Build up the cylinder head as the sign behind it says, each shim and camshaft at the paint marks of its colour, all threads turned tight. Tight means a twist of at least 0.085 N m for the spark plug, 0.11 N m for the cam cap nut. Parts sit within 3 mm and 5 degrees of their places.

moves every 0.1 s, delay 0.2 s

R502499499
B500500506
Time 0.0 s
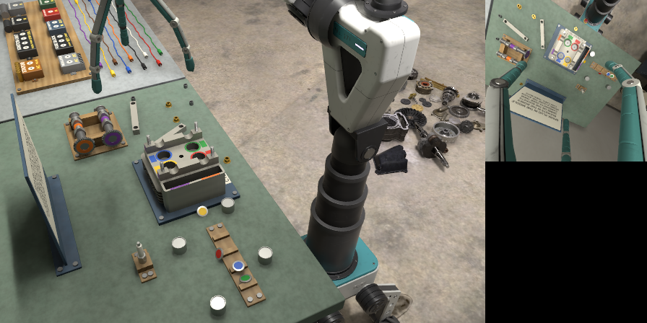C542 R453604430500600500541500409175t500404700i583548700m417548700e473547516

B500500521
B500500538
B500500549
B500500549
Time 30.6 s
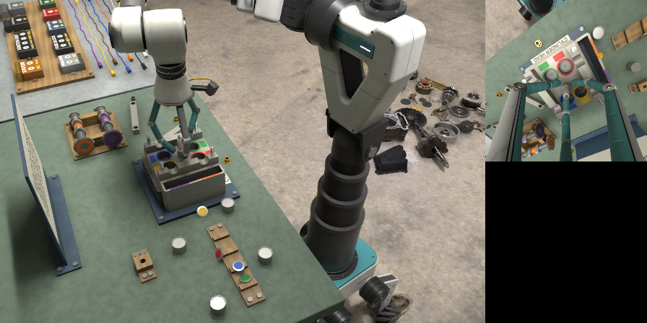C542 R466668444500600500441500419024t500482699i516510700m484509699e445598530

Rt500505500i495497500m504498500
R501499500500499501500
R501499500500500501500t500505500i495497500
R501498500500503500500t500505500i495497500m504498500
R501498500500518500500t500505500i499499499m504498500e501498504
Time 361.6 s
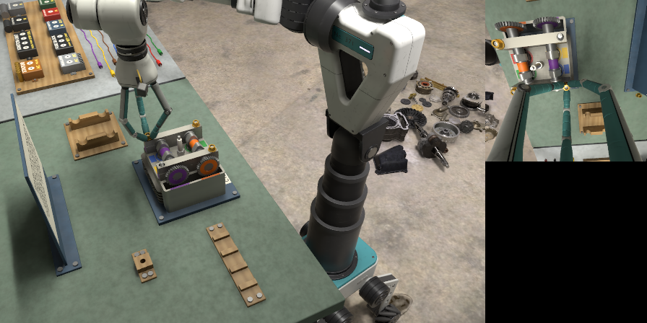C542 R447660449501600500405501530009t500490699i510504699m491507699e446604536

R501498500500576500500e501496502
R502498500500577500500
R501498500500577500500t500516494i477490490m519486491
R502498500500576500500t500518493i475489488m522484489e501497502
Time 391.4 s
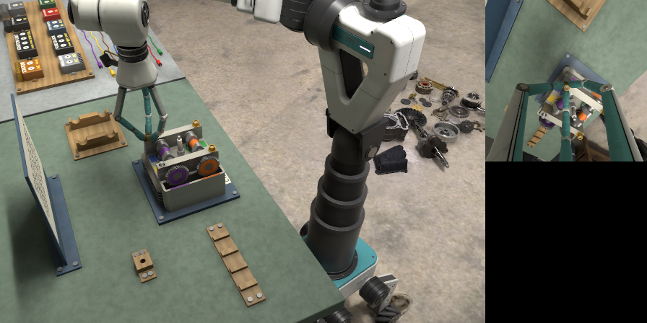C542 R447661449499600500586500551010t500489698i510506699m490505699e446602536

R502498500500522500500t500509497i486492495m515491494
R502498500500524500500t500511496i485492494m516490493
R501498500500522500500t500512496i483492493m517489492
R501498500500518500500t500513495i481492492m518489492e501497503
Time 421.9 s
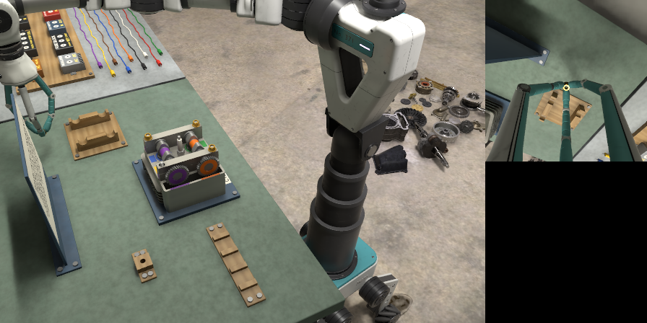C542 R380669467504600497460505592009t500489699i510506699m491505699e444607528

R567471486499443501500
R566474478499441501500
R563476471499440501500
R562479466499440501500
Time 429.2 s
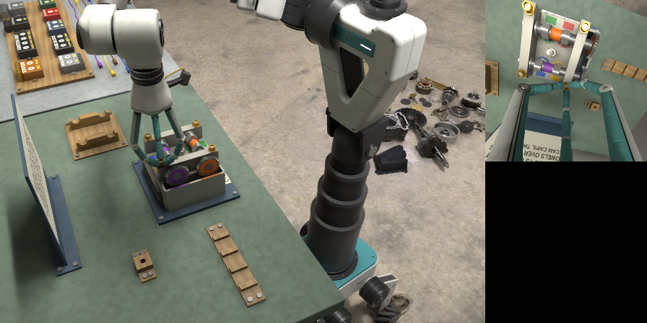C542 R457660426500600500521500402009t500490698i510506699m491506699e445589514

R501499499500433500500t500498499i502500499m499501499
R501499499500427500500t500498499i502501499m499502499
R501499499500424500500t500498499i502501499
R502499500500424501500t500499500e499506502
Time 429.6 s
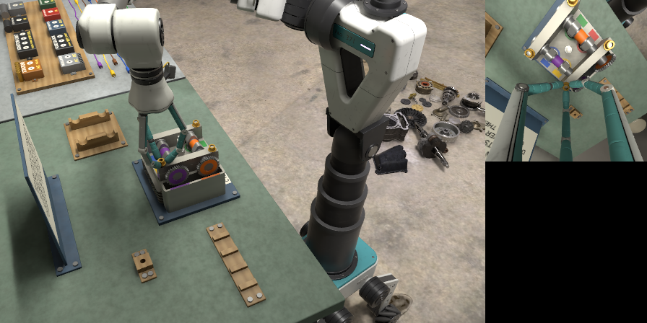C542 R457660426500600500571500430015t500486698i512508699m488507699e445590514

R502499500500424501500t500499501i501500501m498501500
R502499500500424501500t500498501i501500501
R501499500500424500500t500498501i501500501m498500501
R501498500500424500500m499500501
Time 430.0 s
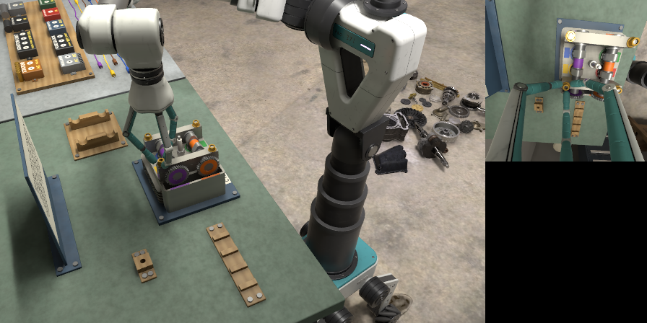C542 R457660426500600500599500511018t500485698i514508699m487508699e444592514

R501499500500424500500e499507501
R502499500500423501500i501500500
R502499499500423501500
R502499500500423501500
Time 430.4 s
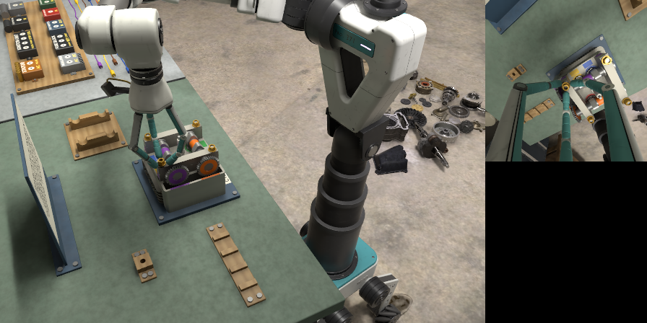C542 R457660426500600500563500578021t500483699i514508699m485509700e444595514

R501499500500424500500e499506502
R501499500500424500500
R501498500500424500500
R502498499500424500500e500503500
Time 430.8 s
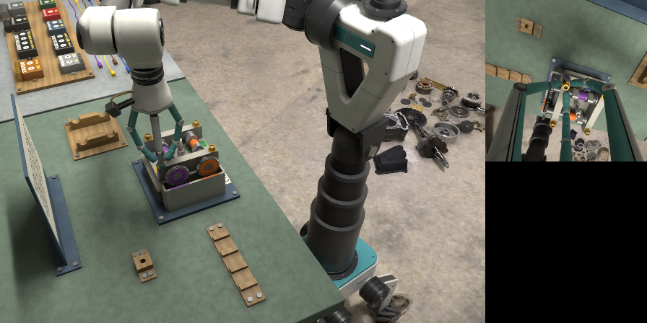C542 R457660426500600500478500598021t500483699i515508699m485509700e443597513

R502499499500424500500
R502499499500424501500
R502500500500424500500
R501499500500423500500
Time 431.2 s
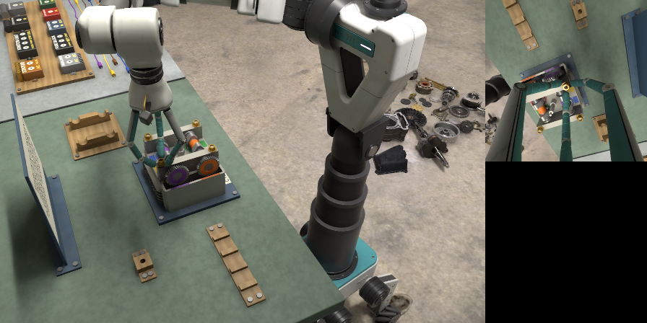C542 R457659426500600500411500545021t500483699i515508699m485509700e443598513

R501498500500423500500
R502499500500428501500e500502500
R502499500500449501500
R502499500500472500500
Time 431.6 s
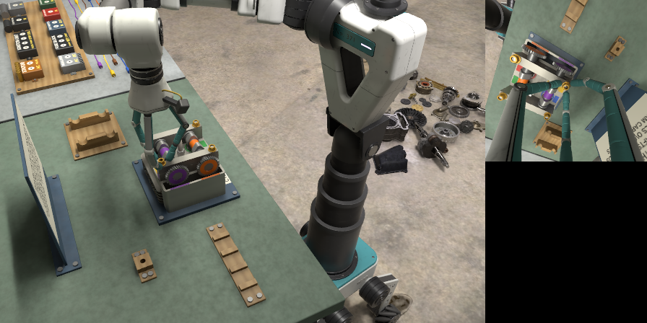C542 R457660426500600500414500448021t500483699i515508699m485509700e443600513

hold
R501499500
hold
hold
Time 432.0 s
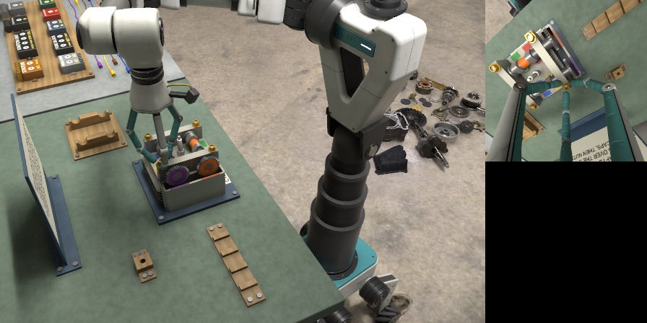C542 R457660426500600500437500422021t500483699i515508699m485509700e443600513

R502499499500504501500t500504500i496498500m505497500
R502499499500507501500
R502499499500509500500t500504500i496498500
R501499500500512500500t500504500i496498500m505497499
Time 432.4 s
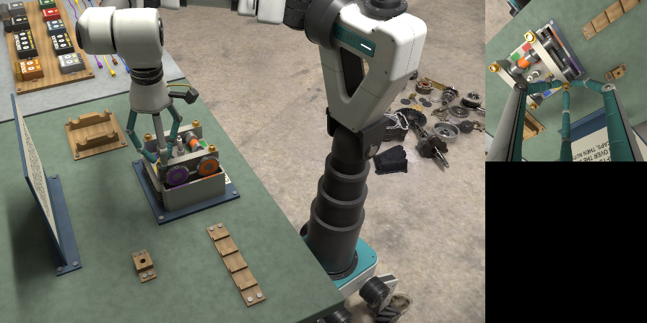C542 R457660426500600500435500424017t500485699i513507699m487507700e443600513

R501499500500530500500t500504500i496498500m501499499
R501499500500551500500t500499500i499500500m501499499
R502499500500566500500t500507497i490495496m510494496
R502499500500573500500t500513495i482491492m518489493e500497503
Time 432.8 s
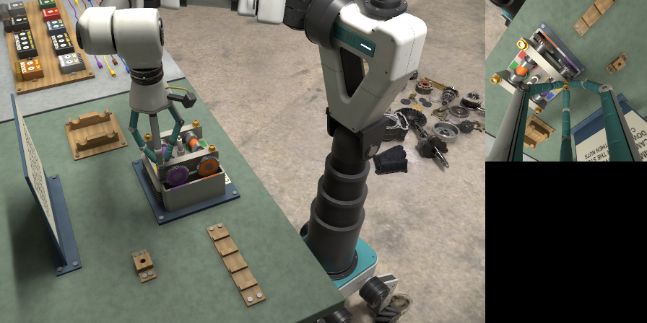C542 R457660426500600500419500441011t500488700i511506700m490506700e443600513

R502499500500575500500t500515495i481491492m518488492
R501498499500575500500t500514495i480490491m519488492
R501498499500575500500t500516494i477489490m520486490e501494502
R501499500500575500500t500518493i475488488m523485489
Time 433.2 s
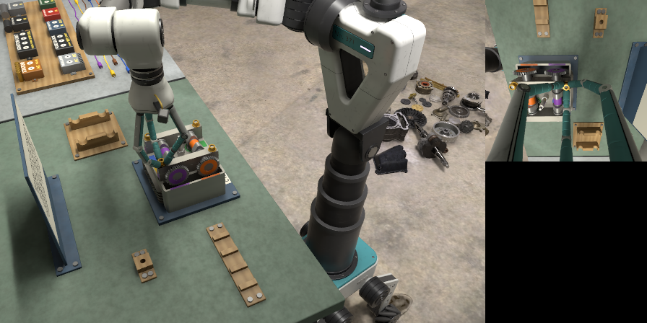C542 R457660426500600500400500510009t500489699i510505699m491506699e443599513

R502498500500575500500t500516494i478489490m521486490
R502499500500576500500t500518493i476488489m524485489
R501498500500576500500t500519493i475487488m525485488
R501498500500575501500e501493502
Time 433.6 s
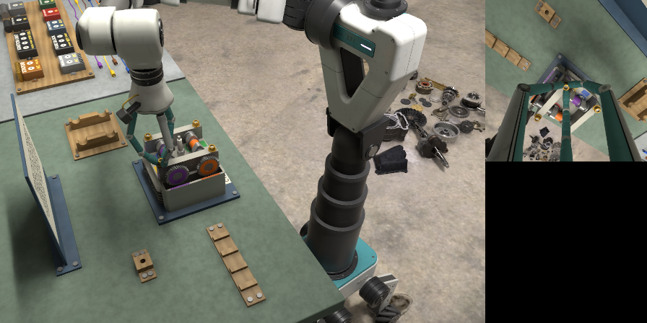C542 R457660426500600500453500588008t500489699i510505699m491505699e443597513

R501498500500575501500
R501498500500575501500
R501499500500576500500
R501498500500576500500e501494503
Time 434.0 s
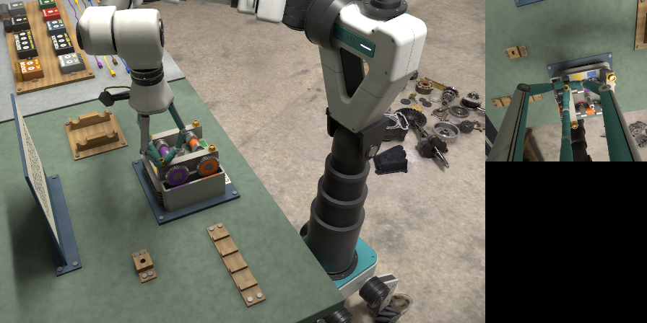C542 R457660426500600500538500592008t500489699i509505699m491506699e444595513

R501498500500575500500
R502498500500575500500
R502499500500575500500
R502499500500576500500e502494502
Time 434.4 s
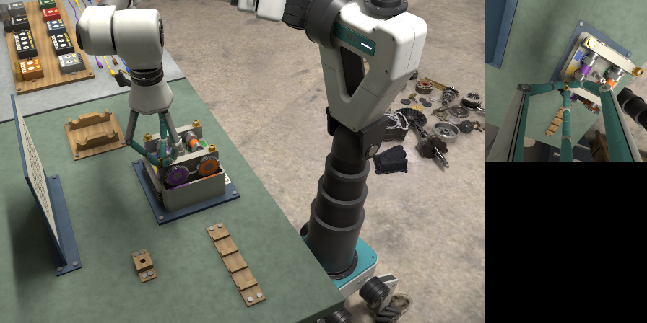C542 R457660426500600500596500529008t500490698i509505699m491506699e444593514

R502498500500576500500
R502498500500575500500
R502498500500575500500
R502498500500571500500
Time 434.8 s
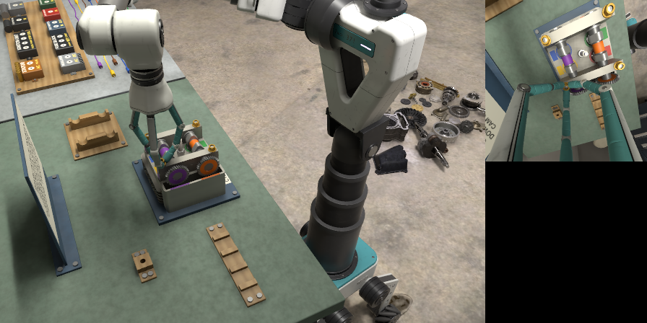C542 R457660426500600500583500444008t500490698i509505699m491506699e444591514

R502498500500551500500i474487488m524483488
R502498500500528500500t500515494i478489490m521485490
Rt500512495i482491492m517488492
hold
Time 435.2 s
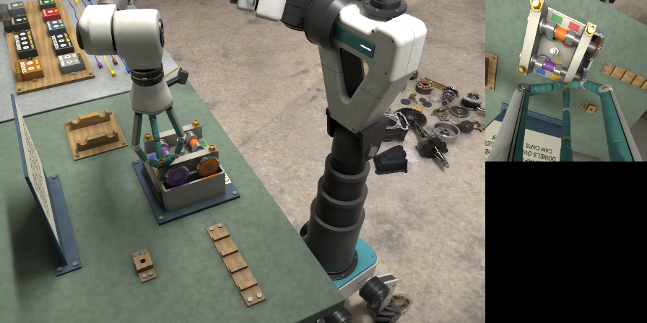C542 R457660426500600500525500403008t500490698i509506699m491505699e445590514

Rt500512496m518489492
Ri483490492
R501498500500498500500t500506498i491495496m509494496
R501499500500495500500t500500499i499500500m500500501e501497501
R501499500500482500500t500499500i501501500m499501500e500500502
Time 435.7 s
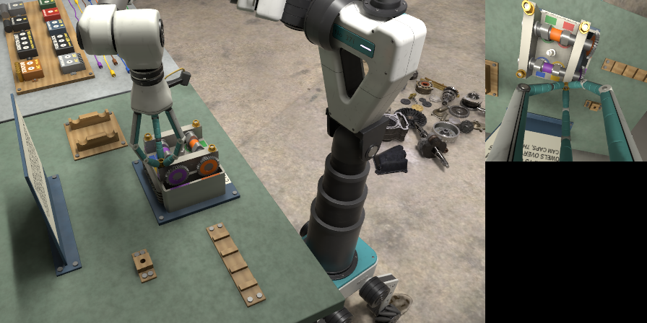C542 R457660426500600500520500402009t500489698i509506699m490505699e445590514

R501499500500462501500t500498500i501501500m499501500
R501499499500444500500t500498500i502500499m499501499
R502499499500434500500t500497500i502501500m498501500
R502499499500430500500i502501500m498501500
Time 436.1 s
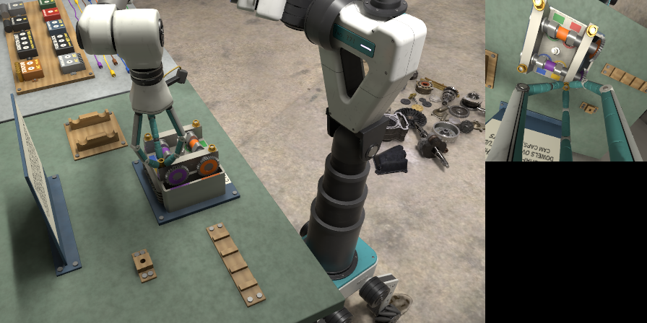C542 R457660426500600500538500408013t500487698i511508699m488506700e445589514

R502499500500429501500e499506502
R502499500500429501500i502500500m498501500
R501499500500429501500t500499501i502500500m498501500
R501499500501429500500m499501500
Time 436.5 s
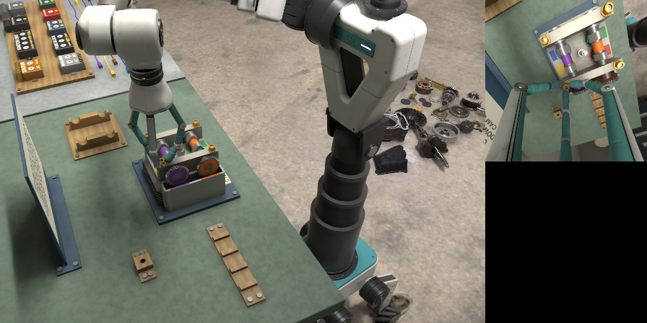C542 R457660426500600500593500462018t500485699i513509699m486507700e444592514

R501498500501429500500t500499501
R502498500500429500500t500499500e499505500
R502499500500429500500
R502499500500429500500
